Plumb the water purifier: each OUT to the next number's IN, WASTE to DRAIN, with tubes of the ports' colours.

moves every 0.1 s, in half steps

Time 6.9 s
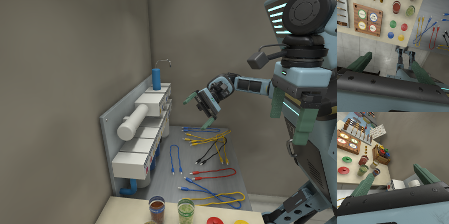C521 R521571415437525426441423525110e588565525 L560544338500600500516500599110e608507280

R518636569504536428500e523530520
R533630565506536432500e522526517
R546614561507532438500e522522515
R552604558508530443500e520520513
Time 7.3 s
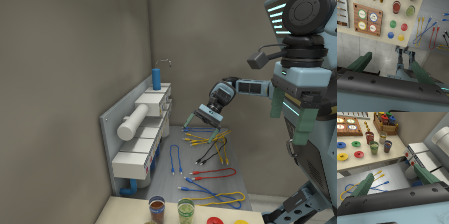C521 R527599429442559444419460542110e593571529 L560544338500600500516500599110e608507280

R557592553510526447500e518518513
R558580549511522453500e517514511
R556566543510520459500e515512508
R553554536509518465500e513510506
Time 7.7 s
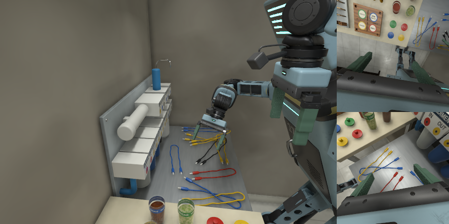C521 R540617440459581458418487555110e597575532 L560544338500600500516500599110e608507280

R548544531508514471500e512510504
R541534524507510477500
R530524518507508483500
R521516511504506486500
